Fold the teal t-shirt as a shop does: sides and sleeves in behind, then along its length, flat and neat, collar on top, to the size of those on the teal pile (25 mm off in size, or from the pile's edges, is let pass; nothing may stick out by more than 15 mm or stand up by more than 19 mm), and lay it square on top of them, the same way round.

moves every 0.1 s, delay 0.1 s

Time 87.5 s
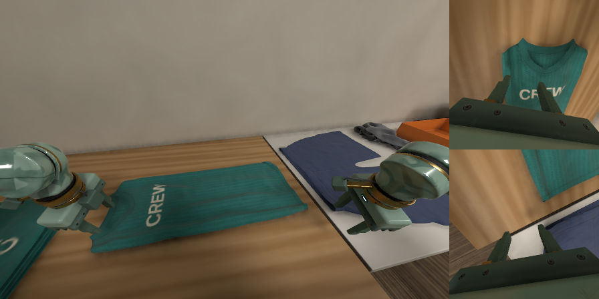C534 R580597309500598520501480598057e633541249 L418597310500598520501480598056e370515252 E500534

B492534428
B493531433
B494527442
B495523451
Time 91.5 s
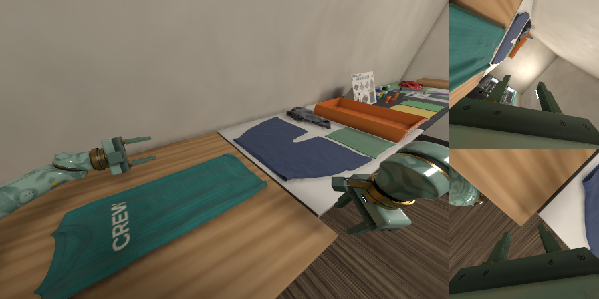C534 R580597309500598520501480598057e633540249 L442578361591508541491408537056e376566268 E500534

L537533492491522531500
L523529494492519534500e533475537
L510523498493515535500
L498516502494510535500
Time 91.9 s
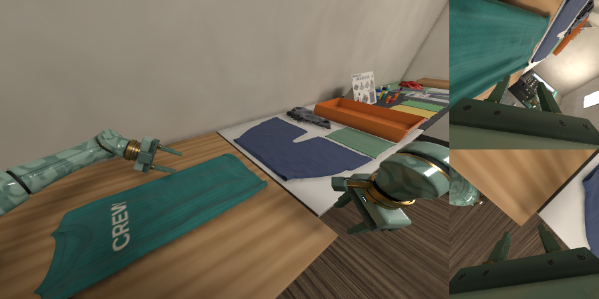C534 R580597309500598520501480598057e633540249 L459592358586550506544420542056e390557286 E500534

L488507505495505535500
L482499508497501534500e528469517
L478491510498499532500e527472513
L476486511500497529500
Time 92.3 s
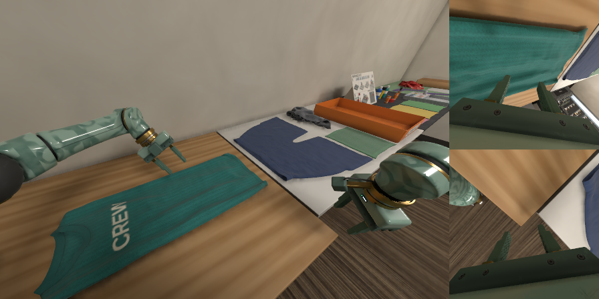C534 R580597309500598520501480598057e633540249 L455596360551586494580456541056e402544295 E500534

L477482511501495525500
L479480509502495522500
L482480507502495518500
L486483506502495514500
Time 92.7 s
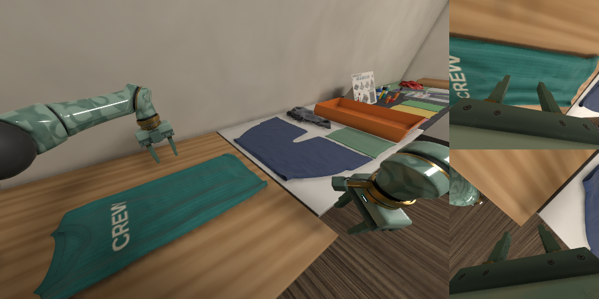C534 R580597309500598520501480598057e633540249 L445588365516599497588487546056e412532298 E500534

L490487504502496510500e508492501
L494492502501498506500e504498500
L498497500
hold
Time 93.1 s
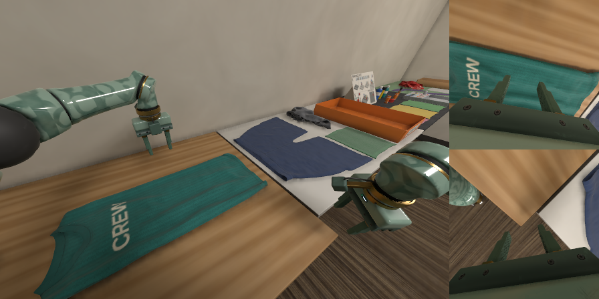C534 R580597309500598520501480598057e633541249 L440582367500600500586500551056e416528299 E500534

hold
hold
R496500500500501500500 L500500499
R490500500500503500500 L500502500
R485501500499504500500 L500503500
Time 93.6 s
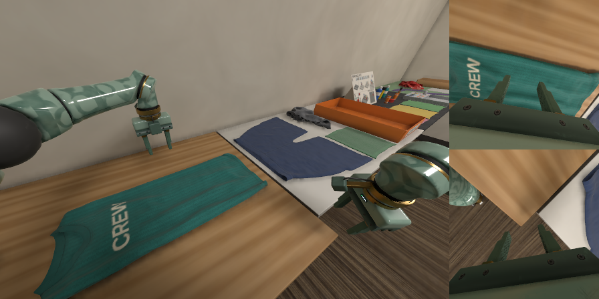C534 R579597309500598520502480598057e633540250 L440582367500600500586500551056e416528299 E500534

R481501500499505501500 L500504500
R476502501499506501500 L500505499
R471502501499507501500 L500506499501500500500
R466503502498509501500 L499507500
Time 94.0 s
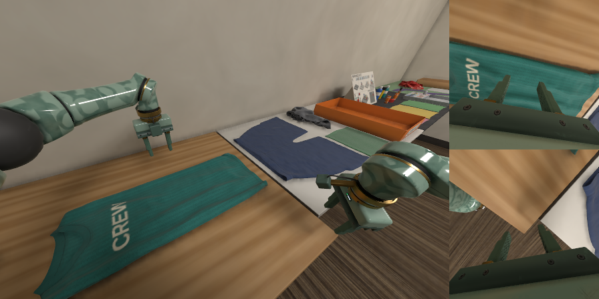C534 R571598309501598519509481598057e630540258 L440584367500600499586500551056e416529299 E500534

R462503502498510501500 L499508500
R461503502498510501500 L500508499
R462503502498510502500 L500508499
R461503502499510502500 L500508499
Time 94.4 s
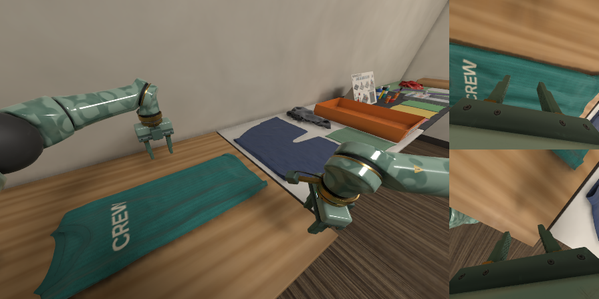C534 R556600310502599516523484596057e620539273 L440588367500600500586500551056e415531299 E500534

R461503502499510501500 L500508500
R461503501498510501500 L500508500
R461502501498510502500 L500508499500500500503
R462502502498510502500 L500508499
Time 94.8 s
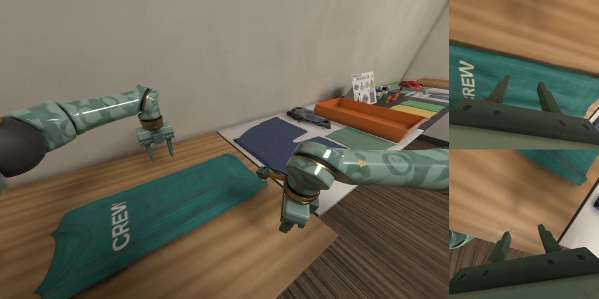C534 R539601312503599513538487592057e607541286 L440591367500600500586500551056e414533299 E500534

R462503502498510501500 L500508499
R461503502499510501500 L500508500
R461503501499511502503 L500508499
R461503501498510502500 L500508499
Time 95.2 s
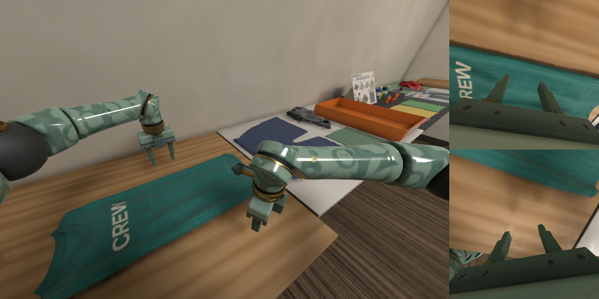C534 R523602313503599509552490585057e591543296 L440595367500600500586500551059e414535299 E500534

R461503502498510501500 L500508499
R461503502499510501500 L500508500
R462503502499510502500 L500508500
R462502502499510502500 L500508499
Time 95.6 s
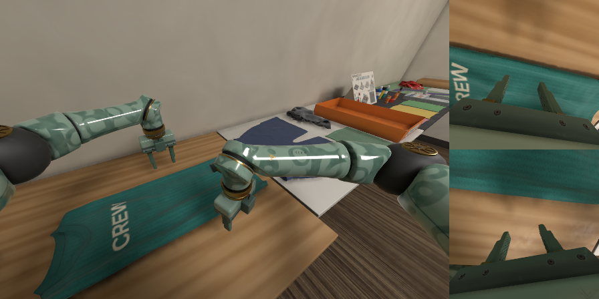C534 R506604314503600506565493576060e575546301 L440599367500600500586500551059e414537300 E500534

R461502502498510501500 L500508499
R461503502498510501500 L500508499
R461503502499510502500 L500508500
R465502502499510502500 L500507500
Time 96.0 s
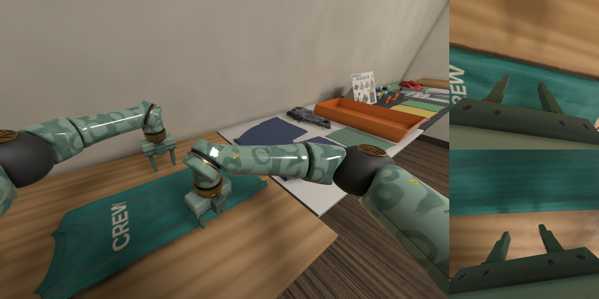C534 R489605316502600503575496566060e559549303 L440603367500600500586500551059e414539300 E500534

R469502501499509501500 L501506499
R474502501499507501500 L501505499
R479502501499505501500 L500504499
R484501501500504501500 L500503500
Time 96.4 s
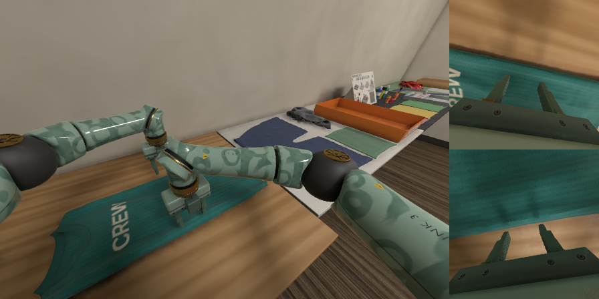C534 R475607317501600500583499555060e545550301 L441606367500600500586500551059e414541300 E500534

R489500500500503501500
R494499500 L500500499
L500500499
hold
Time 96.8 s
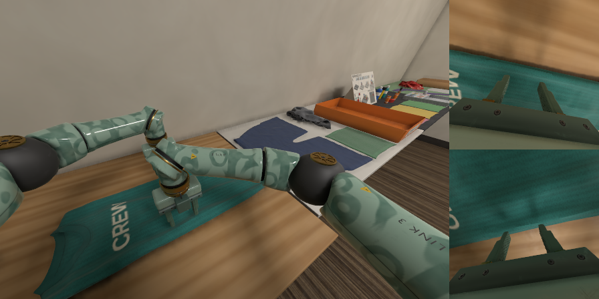C534 R470607317500600500586500551060e540551300 L440607367500600500586500551059e414542300 E500534

hold
R500503499 L500503500
R500508500 L500507500
R499511501 L500511500
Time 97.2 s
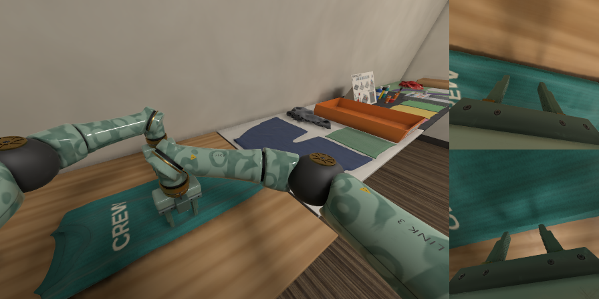C534 R470608317500600500586500551060e540551300 L440608367500600500586500551059e414542300 E500534

R499513501 L500512500
R500513500 L500512500
R500513500 L499513500500499500500
R499511500501501500500 L499511501
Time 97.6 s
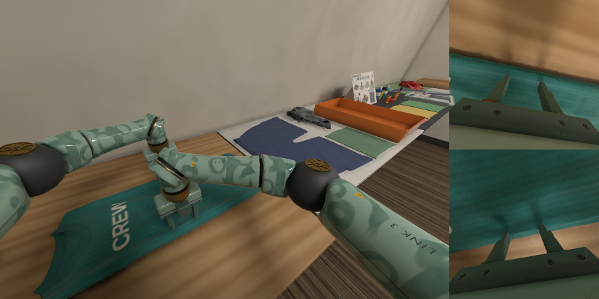C534 R470614318500600500586500552060e539554300 L440614367500600500586500551059e415545300 E500534

R499509500 L500509501
R500505500
L500501499
hold
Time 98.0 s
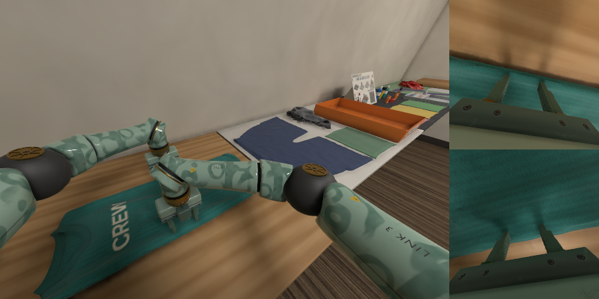C534 R470617318500600500586500551060e539557299 L440617368500600500586500552059e416548301 E500534

hold
L500499500
hold
hold
R501500500
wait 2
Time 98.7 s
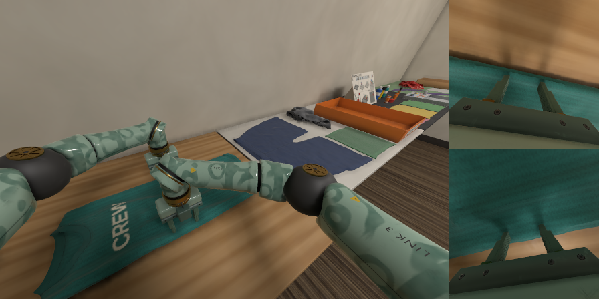C534 R470617318500600500586499551060e539557299 L440617368500600500586500552059e416548301 E500534

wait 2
R500501499 L500501499
R500502499 L500502499
L500503500
R500501500 L500503500
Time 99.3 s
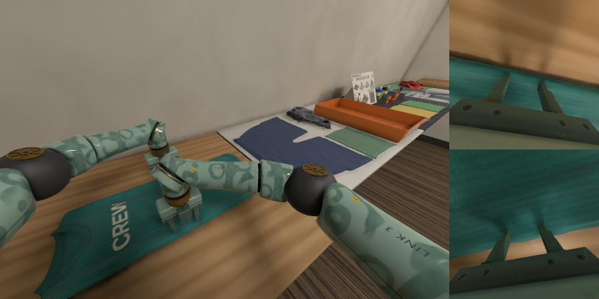C534 R470618318500600500586500551060e539557299 L440618368500600500586500552059e416548301 E500534

R500502500 L500503499
L500503499
R500501499 L500504500
R500501499 L500503500
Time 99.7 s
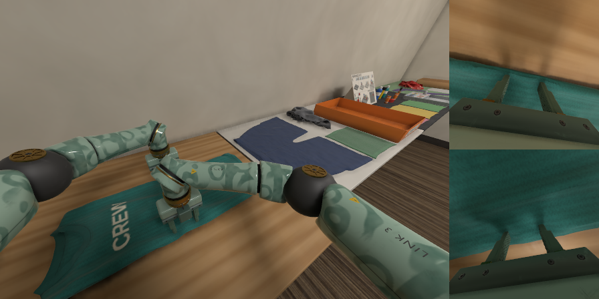C534 R470618318500600500586500551060e539557299 L440619368500600500586500552059e416549301 E500534

R500502500 L500502499
R500503500 L500502499
R500503500
R500503500 L500503500
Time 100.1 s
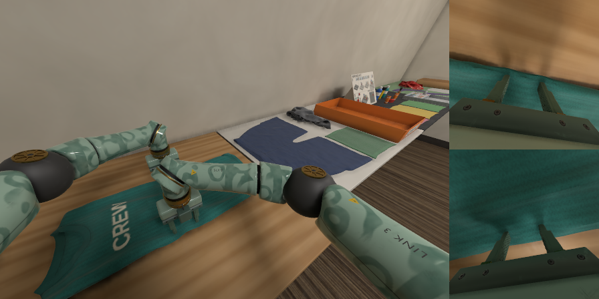C534 R470619318500600501586500551060e539558299 L440620368500600500586500552059e417549301 E500534

hold
hold
R500503500500500500494 L500503500500500500494
hold
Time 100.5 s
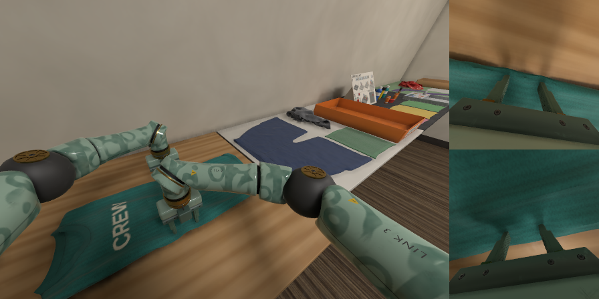C534 R470619318500600501586499551060e539558299 L440620368500600500586500551059e417549301 E500534

R501502500500500500497
hold
R500503500500500500495 L500503500500500500493
hold
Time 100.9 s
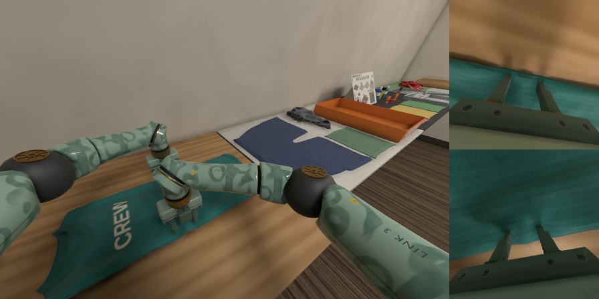C534 R470619318500600501586500551051e539558299 L440620368500600500586500551053e417549301 E500534

R500503500499500500493 L500503500500500500493
hold
R501502500500500500497 L500503499500500500497
hold
